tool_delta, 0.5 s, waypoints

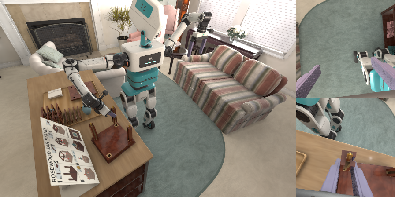R -206 753 649, 33 87 36, 69 4 -73, 25. L 403 450 1062, 0 100 0, -83 0 -56, 128. Base. Camera 1716, 4 67 74, 100 -6 0

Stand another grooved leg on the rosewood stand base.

R500507507496502497475 L500500500 B500500500
